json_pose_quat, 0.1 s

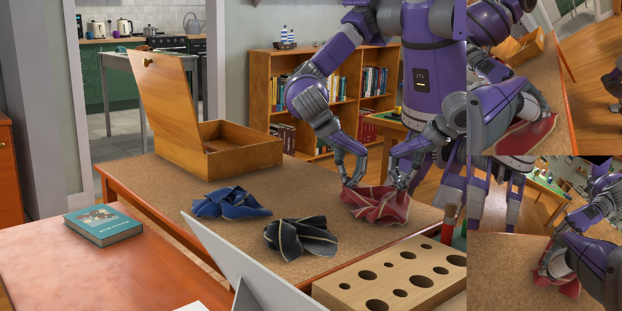R 411 76 829, 0 0 -100, -77 63 0, 0, tips 14 41 125, 16 56 125, 1 50 126, -12 47 121. L 316 170 830, 0 0 -100, -38 93 0, 0, tips 17 -45 124, 21 -56 125, 5 -49 127, -13 -48 121. Base. Camera 1264 825 1239, -53 -79 -30, -83 56 -1
{"right": {"position": [0.411, 0.076, 0.829], "rotation": [0.001, -0.428, 0.904, -0.001], "gripper": 0.000, "thumb": [0.014, 0.041, 0.125], "index": [0.016, 0.056, 0.125], "middle": [0.001, 0.050, 0.126], "ring": [-0.012, 0.047, 0.121]}, "left": {"position": [0.316, 0.170, 0.830], "rotation": [0.001, 0.193, -0.981, 0.000], "gripper": 0.000, "thumb": [0.017, -0.045, 0.124], "index": [0.021, -0.056, 0.125], "middle": [0.005, -0.049, 0.127], "ring": [-0.013, -0.048, 0.121]}, "base": [0.000, 0.000, 0.000]}

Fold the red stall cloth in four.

{"right": {"position": [0.411, 0.075, 0.830], "rotation": [0.001, -0.424, 0.906, -0.001], "thumb": [0.019, 0.074, 0.108], "index": [0.019, 0.037, 0.118], "middle": [0.005, 0.038, 0.120]}, "left": {"position": [0.316, 0.170, 0.831], "thumb": [0.019, -0.074, 0.109], "index": [0.020, -0.043, 0.119], "middle": [0.005, -0.037, 0.120]}}
